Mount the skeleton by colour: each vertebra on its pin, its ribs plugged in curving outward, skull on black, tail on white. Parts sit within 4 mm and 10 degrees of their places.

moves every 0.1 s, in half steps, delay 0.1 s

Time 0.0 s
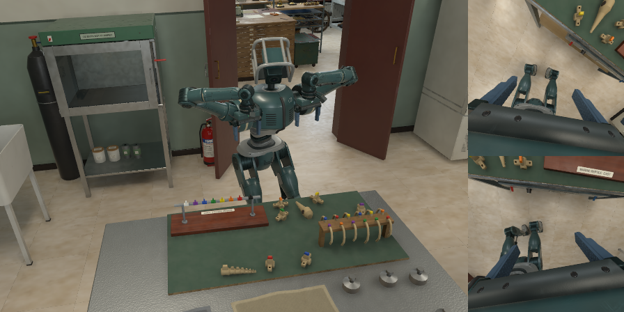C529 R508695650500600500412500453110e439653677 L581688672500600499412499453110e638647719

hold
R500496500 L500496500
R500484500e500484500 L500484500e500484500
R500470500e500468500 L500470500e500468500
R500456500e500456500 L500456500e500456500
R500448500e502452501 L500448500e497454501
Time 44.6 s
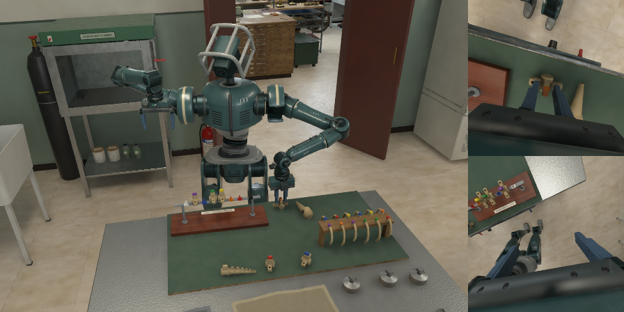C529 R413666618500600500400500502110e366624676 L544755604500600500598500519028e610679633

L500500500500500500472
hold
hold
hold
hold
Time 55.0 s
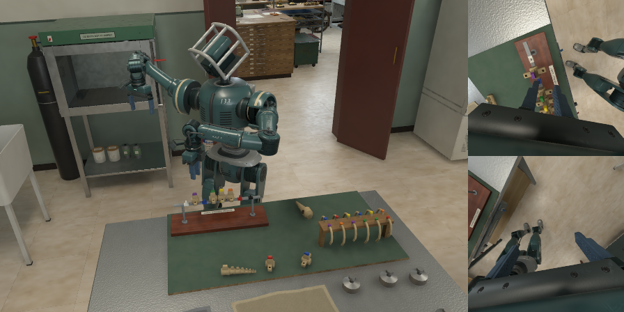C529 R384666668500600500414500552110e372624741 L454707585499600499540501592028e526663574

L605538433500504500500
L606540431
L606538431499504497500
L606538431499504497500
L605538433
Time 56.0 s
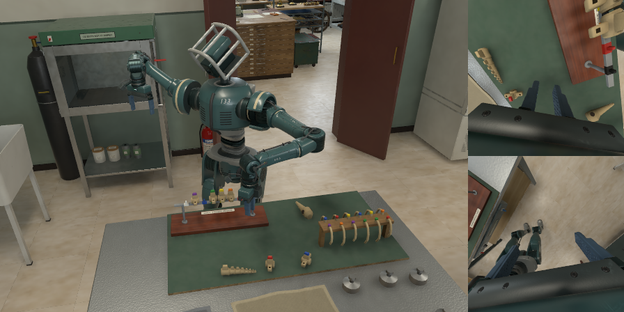C529 R384666668500600500414500552110e372624741 L509728548499600500546500589028e573668588

L608540432500504500500
L606538431500504500500
L606538431498504499500
L604538430498504499500
L603538432
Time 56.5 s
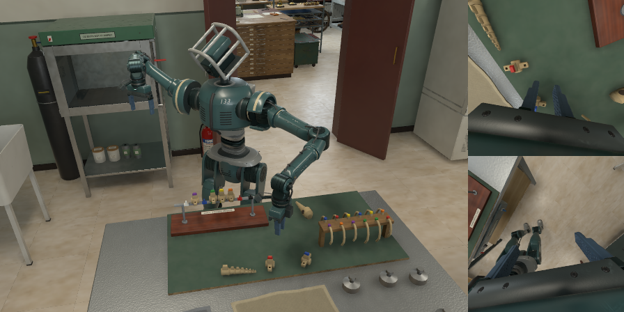C529 R384666668500600500414500552110e372624741 L537738530499600500549500587028e579670592

L593534438498502499500
L581528447499502497500
L554520462
L533514475500502500500
L512506486
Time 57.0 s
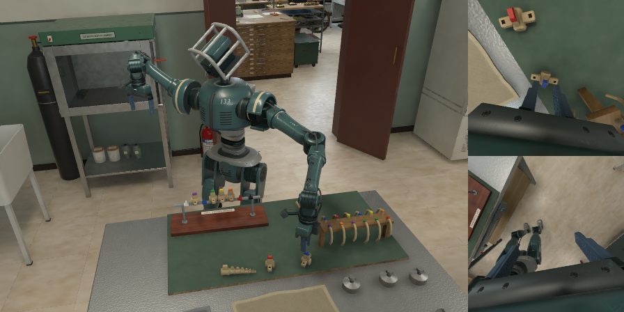C529 R384666668500600500414500552110e372624741 L558745517500600501550500586028e574673589

hold
L498500499498500499500
hold
hold
L499508502
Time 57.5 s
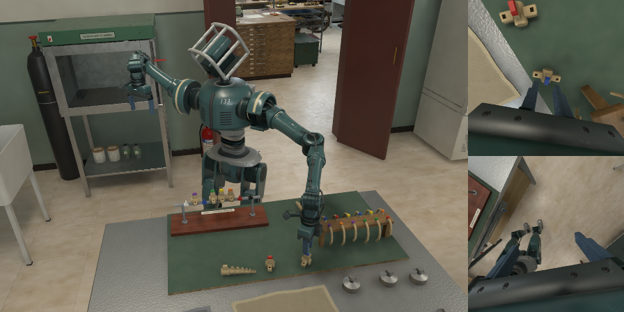C529 R384666668500600500414500552110e372624741 L559746516500600500551500586028e572674588

L496518502e497498498
L495532501
L497538501500498500500
L499536502
L500526500
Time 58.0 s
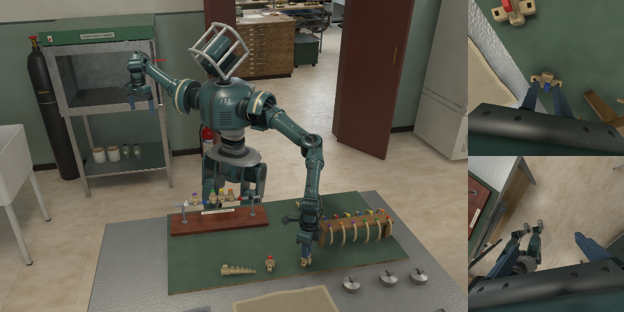C529 R384666668500600500414500552110e372624741 L558752516500600500550500586028e571675587

L498514499
hold
hold
L500500500500500500472
hold
hold
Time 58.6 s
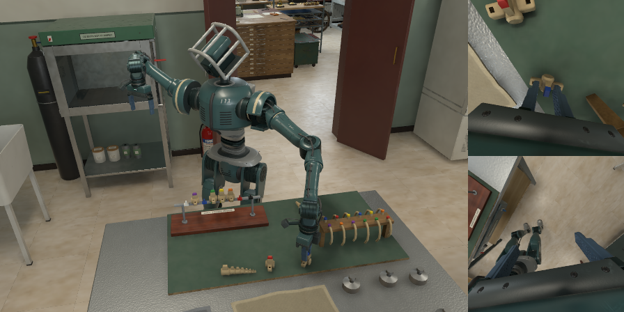C529 R384666668500600500414500552110e372624741 L558755516500600500550500587027e570677587

hold
hold
hold
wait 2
L499486502
L495470504
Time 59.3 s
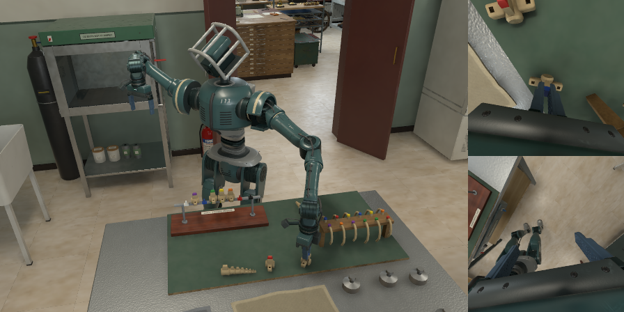C529 R384666668500600500414500552110e372624741 L558755516500600500550500587009e570677587

L481448512500498500500
L464432523500494500500
L440424537500490500500
L418426550500488500500
L405436558502484501500
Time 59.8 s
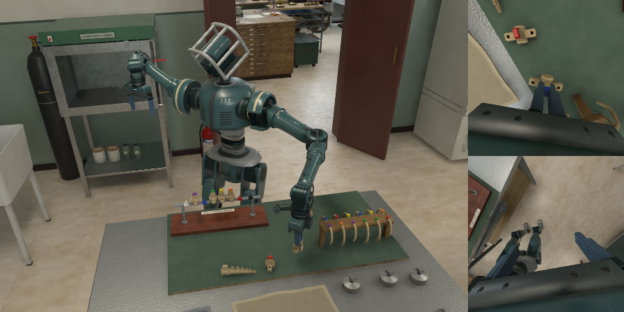C529 R384666668500600500414500552110e372624741 L548740522500600499546500589009e576671590

L399446564502482501500
L396452565502480501500e498486496
L394454564502480501500e488484489
L393454566502478501500
L394454564500478500500
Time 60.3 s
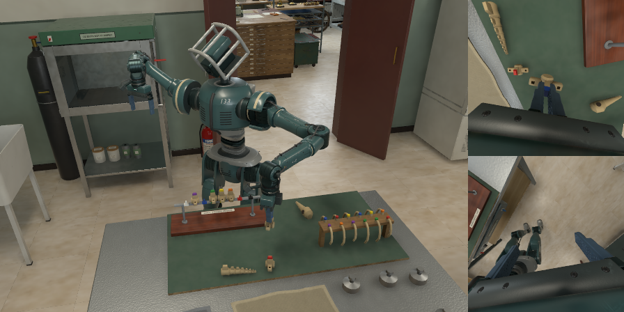C529 R384666668500600500414500552110e372624741 L522726539500600500530500595009e578667591

L396456565500478500500
L396456565499478502500
L396454565501478503500
L394454564502478501500
L394454564502478501500e425482462
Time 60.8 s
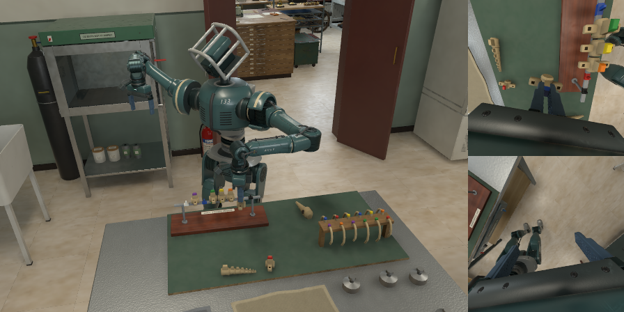C529 R384666668500600500414500552110e372624741 L495714556500600499511501599009e568666584

L397456563500480500500
L399454564500480500500
L397460563500482500500
L401482561500484500500
L414512555499486502500
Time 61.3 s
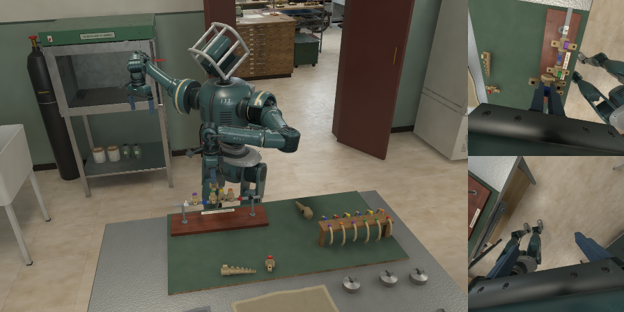C529 R384666668500600500414500552110e372624741 L469703573501600499494501600009e545662576

L445540536501490503500e450514495
L478556515e482520499
L496556502e497522501
L500546500e502522501
L500532500e504512500
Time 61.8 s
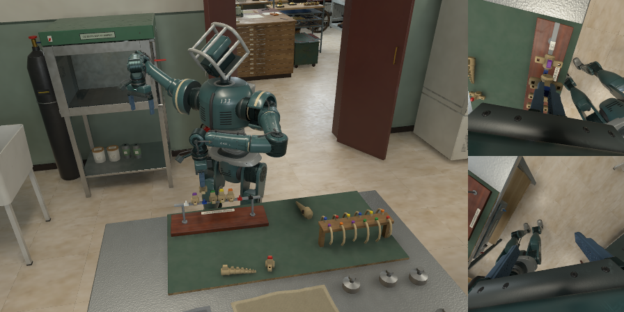C529 R384665668500600500414500552110e372624741 L459714579500600499488501599009e534665574

L500522500
L500510500
L500504500
hold
hold
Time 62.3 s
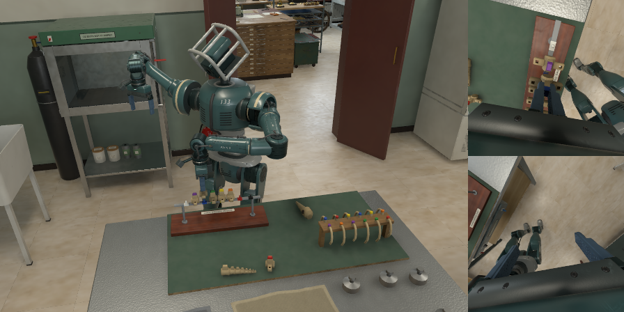C529 R384666668500600500414500552110e372624741 L459718579500600499488501599009e534667574

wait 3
L501500498
L504504498
L504508498500498500500
L501510498
L500510500
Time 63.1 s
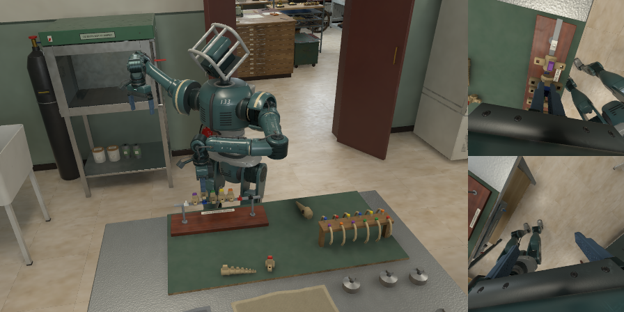C529 R384666668500600500414500552110e372624741 L459719579500600499487501599009e535668574

L500512500
L500512500
L500510500
L500510500
L500512500
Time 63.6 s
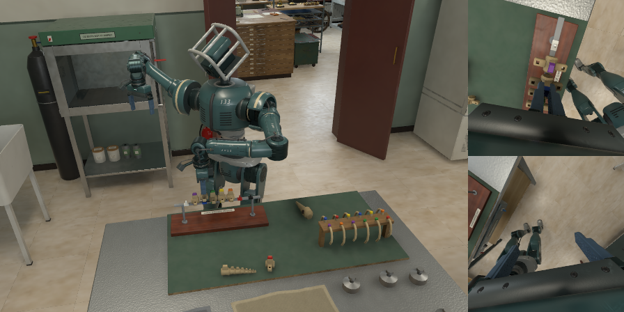C529 R384666668500600500414500552110e372624741 L459722579500600499487501599009e535669574

L500512500
L500512500
L500510500
L500510500
L500508500
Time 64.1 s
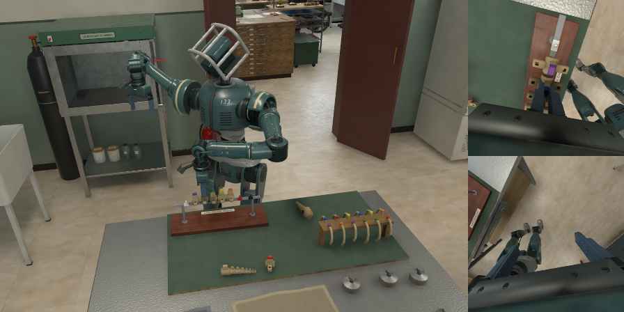C529 R384666668500600500414500552110e372624741 L459725579500600499487501599009e535670575

hold
L500502500
hold
hold
L500502500500500500519
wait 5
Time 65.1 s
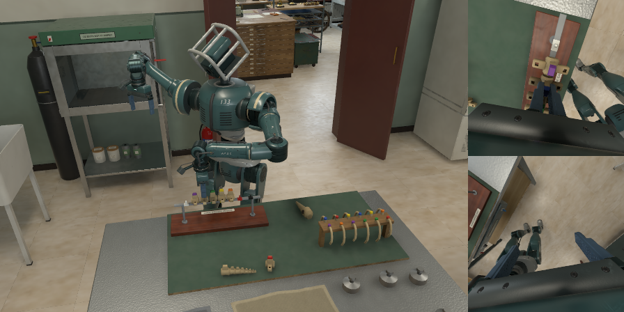C529 R384666668500600500414500552110e372624741 L459726579500600499487501599015e535671575

hold
hold
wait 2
L500486500
L501468498
L506440494
